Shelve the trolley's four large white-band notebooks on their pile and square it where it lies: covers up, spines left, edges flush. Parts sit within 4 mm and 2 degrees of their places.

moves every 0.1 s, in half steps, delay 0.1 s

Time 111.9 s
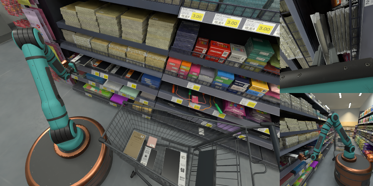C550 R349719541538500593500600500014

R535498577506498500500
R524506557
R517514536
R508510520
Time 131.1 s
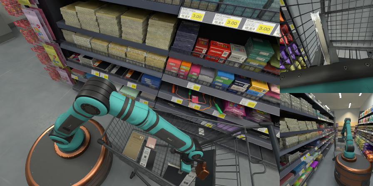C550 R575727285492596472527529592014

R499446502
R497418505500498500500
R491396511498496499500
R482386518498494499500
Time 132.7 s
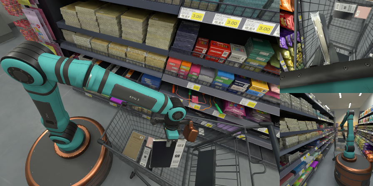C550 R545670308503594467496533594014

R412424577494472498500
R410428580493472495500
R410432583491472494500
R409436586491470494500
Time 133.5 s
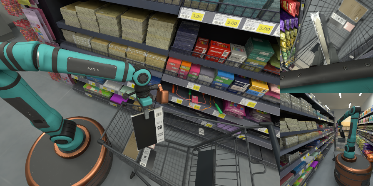C550 R516648336519591462467542584014

R412460598489470491500
R412466600489470490500
R412468601489470490500
R412470602489468491500
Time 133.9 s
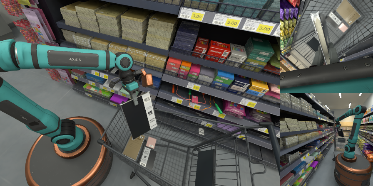C550 R503642350528588461456548576014

R412472603489468491500
R412474604490468490500
R411476603490468490500
R411478603491468489500
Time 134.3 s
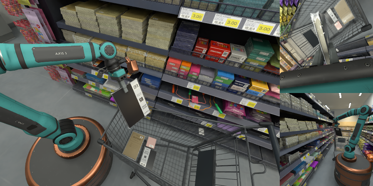C550 R487637369541583462445556562014

R410484605491468489500
R409488604492468489500
R407494603494466487500
R405498602494466487500
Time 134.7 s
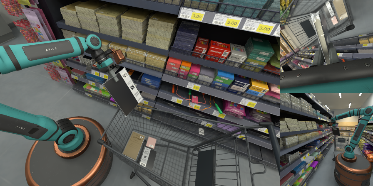C550 R472634387553578466438563548014

R403504601494466485500
R403508599494466485500
R402514599495464484500
R401520598497464486500
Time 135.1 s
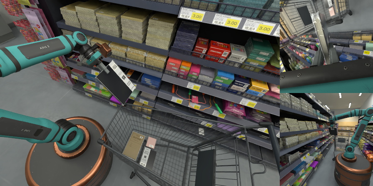C550 R456635404565572475436569533014

R401524596497464486500
R400530594497464484500
R400536593498462484500
R399540591498462484500
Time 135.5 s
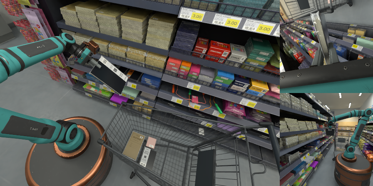C550 R440639420574566488436575518014

R397546588501462483500
R396550586502464483500
R396552586502464483500
R397554585501464484500
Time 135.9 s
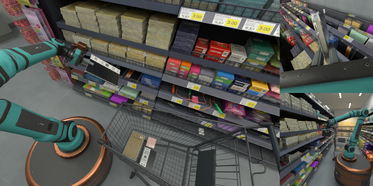C550 R423647434581558505441581504014

R396554584501462482500
R396556582504462481500
R397558581504462482500
R397558580505464482500
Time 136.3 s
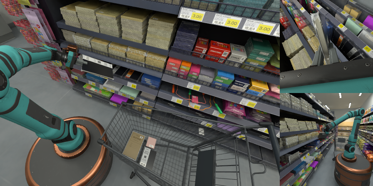C550 R408655447583552521448585494014

R396562578505464482500
R396564575505464482500
R394568572507464482500
R393568569508464481500
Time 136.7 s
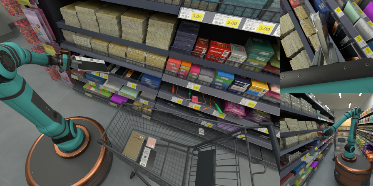C550 R389666462580542543461591485014

R394572565511464482500
R395574564512464483500
R396578560512464484500
R395580558514466484500
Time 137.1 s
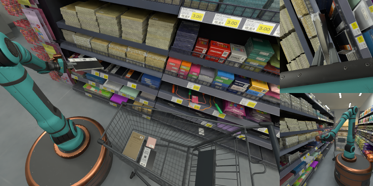C550 R371678473573531561473595483014

R395582554516466483500
R396584552517466484500
R398586547516466483500
R399588545517466484500
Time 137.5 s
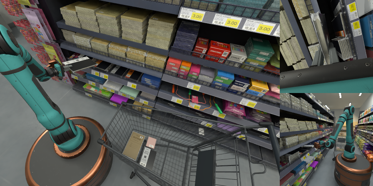C550 R354692483561520577485598487014

R404586540517468486500
R410580535518472488500
R424568527515476490500
R441554521514480491500
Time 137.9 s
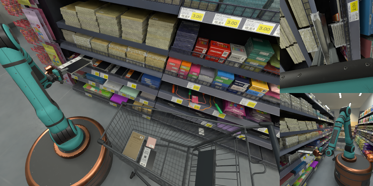C550 R337706490546508588495600494014

R461536515510486493500
R477520508
hold
hold
